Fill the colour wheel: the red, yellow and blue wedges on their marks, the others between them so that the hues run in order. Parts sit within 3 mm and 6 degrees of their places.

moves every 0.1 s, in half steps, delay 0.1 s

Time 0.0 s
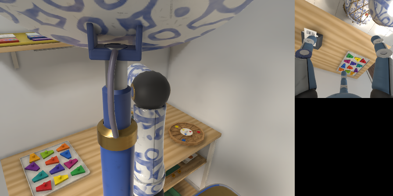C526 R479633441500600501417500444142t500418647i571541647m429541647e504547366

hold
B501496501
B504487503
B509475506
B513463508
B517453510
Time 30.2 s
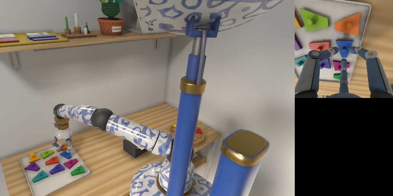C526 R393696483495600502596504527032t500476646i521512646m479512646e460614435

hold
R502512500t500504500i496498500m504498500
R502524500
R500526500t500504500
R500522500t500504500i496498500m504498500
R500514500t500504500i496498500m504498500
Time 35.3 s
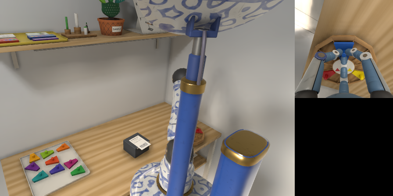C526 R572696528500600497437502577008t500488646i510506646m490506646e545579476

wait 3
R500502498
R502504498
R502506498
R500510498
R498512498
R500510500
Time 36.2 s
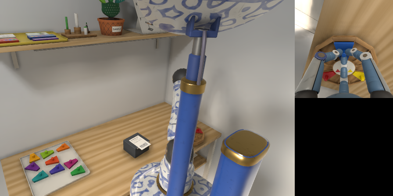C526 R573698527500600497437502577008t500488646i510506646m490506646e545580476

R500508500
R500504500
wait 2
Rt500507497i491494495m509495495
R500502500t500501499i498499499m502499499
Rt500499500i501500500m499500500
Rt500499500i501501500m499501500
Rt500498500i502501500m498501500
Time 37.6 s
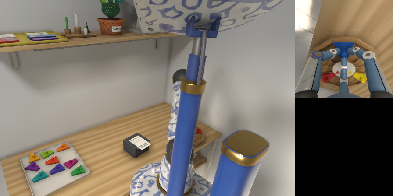C526 R573698527500600497437502578027t500478646i519510646m482511646e545579475

R474464486498508500500t500499501e473474479
R451472476500516500500i501501500e459470475
R421476463500524500500
R399476449500530500500
R388476443498532498500
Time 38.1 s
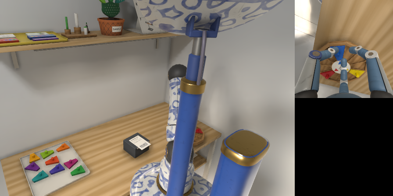C526 R559689521500600498449502586032t500476647i521512646m479512647e534569467

R386480443498532498500
R384482443498534500500
R384484443500534500500
R384486443500534500500
R386488443498534500500
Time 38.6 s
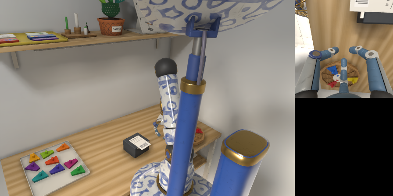C526 R528684506501600499477502597032t500476647i521512646m479512647e518561451

R384492443498536500500
R386494443500536500500
R386496443500534500500
R386498443500534500500e451500452
R384500443500534500500e449506453
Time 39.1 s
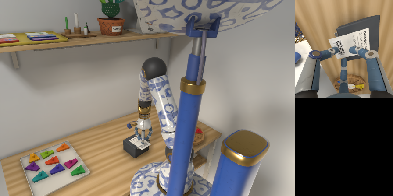C526 R497683491501600499509501600032t500476647i521512646m479512647e505559437

R386504443500534500500e450510456
R386506443500534502500e450514458
R386508443500536502500
R386510443500536500500
R383512445502534500500
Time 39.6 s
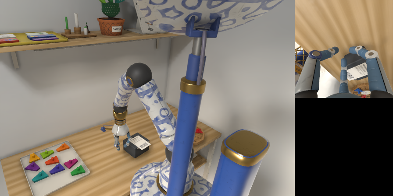C526 R466684476501600499540501592032t500476647i521512646m479512647e491564425

R383516445502534500500
R384518443500534502500
R386520443500534502500
R389522446502534502500
R400530452502530502500
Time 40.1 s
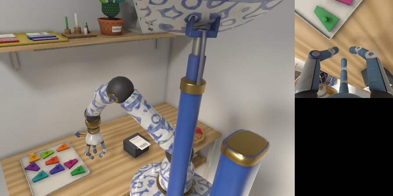C526 R435689460501600500566500575032t500476647i521512646m479512647e476575414

R417536460500526502500
R447530475500516502500
R473522490500508502500
R490512496
hold
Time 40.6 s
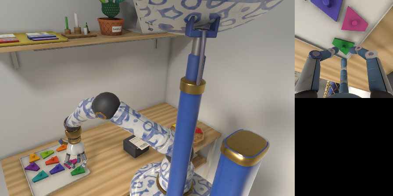C526 R419696453500600500578500563032t500476647i521512646m479512647e468585410

hold
hold
hold
hold
R502510502t500506500i496498501m505497500
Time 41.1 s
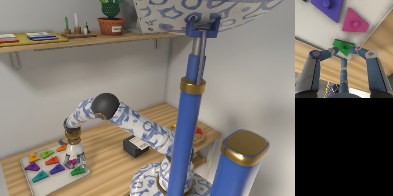C526 R419697453500600500578500563032t500476647i521512646m479512647e468585410

R502522502
R500526502t500506500i496498500m505497500
R500522500t500506500i495497500m505497500
R500514500t500506500i495497500m505497500
Rt500506500i495497500m505497500
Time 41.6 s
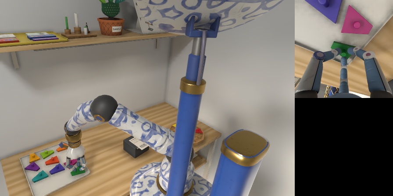C526 R419702453500600500578500563014t500486647i515508647m487508647e467587411

Rt500506500i495497500m505497500
Rt500506499i494497499m505497499
Rt500503498i496498497m504497497
R502498500t500507495i490494493m510494493
R502494500t500512493i484491490m516491490
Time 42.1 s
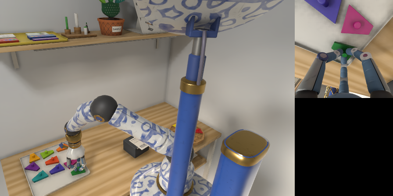C526 R419702453500600500578500563009t500489647i512507647m489506647e467587411

R500484500t500513493i483490490m517490489
R502464502m517491490
R509446506500496500500
R529438519500484500500
R553442535500472500500
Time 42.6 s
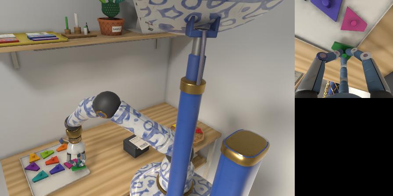C526 R423690456499600500572500569008t500490646i512507646m489506646e471580411

R581456553500458500500e546448528
R601468565500446500500
R610476572500440498500
R614480575500438498500
R614484575500438498500
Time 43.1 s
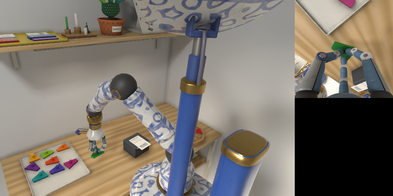C526 R448683472499600500535500594008t500490646i512507646m489506646e486567423

R614486575500438500500
R615488577500438500500
R615490575500438498500
R612492573500438498500
R614496575500436500500
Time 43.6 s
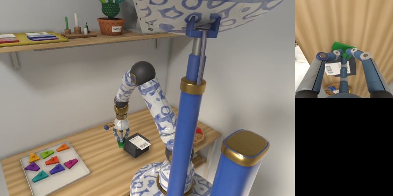C526 R481680493499600500473500596008t500490646i512507646m489506646e502561437

R614498575500438500500
R614500575500438498500
R614502575500438498500
R614506575500436500500
R612510575502438500500
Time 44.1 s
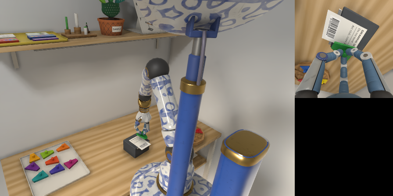C526 R509681511500600499429500570008t500490646i512507646m489506646e516562452

R614512575502438500500e550524557
R614514575502438500500
R614516575502438500500
R615518575502438500500
R612520573502438500500
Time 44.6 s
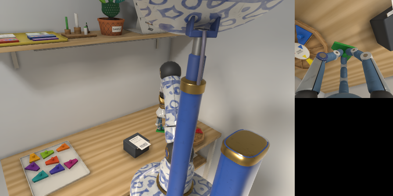C526 R540685531499600499402500521008t500490646i512507646m489506646e533571468

R601522567502444498500
R584526556502454498500
R555536537502470500500
R527542521502484500500
R509536508502492498500
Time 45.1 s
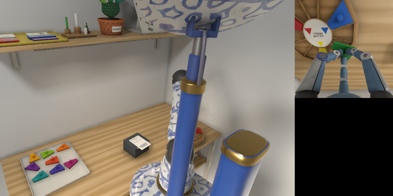C526 R559693543500600499401499485008t500490646i512507646m489506646e546583479

R500524502
hold
R498502500i485490490m517492490
hold
hold
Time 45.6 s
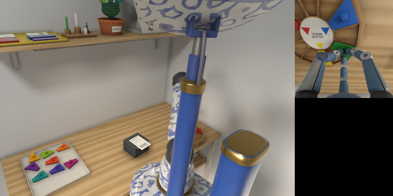C526 R559696544500600500401500484008t500490646i512507646m490506646e546585480

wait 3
R502500500
R504504501500498500500
R504506503500496500500
hold
R500504500
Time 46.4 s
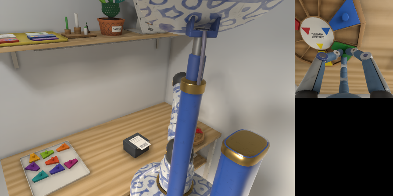C526 R560697544500600500402500482008t500490646i512507646m490506646e546586480

R500508500
R500510500
R500510500
R500508498
hold
